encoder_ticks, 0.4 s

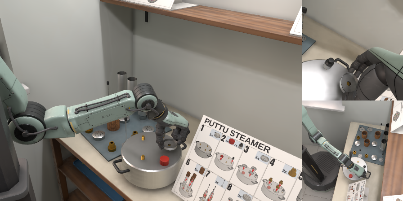R joints 98 15 90 9 -68 -15, 46 -595 137, 0 0 -100, 12 -99 0, 51, tips 19 19 149, 31 89 150, 8 88 150, -13 51 68. Torso joints 827. Base. Camera -641 -213 752, 80 -35 -49, -38 -92 3
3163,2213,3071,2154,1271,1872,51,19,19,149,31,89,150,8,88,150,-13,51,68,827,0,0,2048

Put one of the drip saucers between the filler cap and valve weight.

3162,2210,3048,2156,1298,1867,36,19,30,148,30,84,149,8,84,149,-13,51,68,827,0,0,2048
